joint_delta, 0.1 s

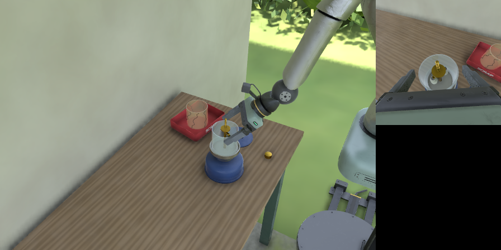R joints -23 25 13 133 15 -28 -14, 484 292 195, 65 38 -66, 50 -86 0, 110. Torso joints 580. Base. Camera 117 1059 940, 43 -63 -65, -85 -53 -5

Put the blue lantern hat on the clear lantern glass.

R505429499528506548498474 B500500500
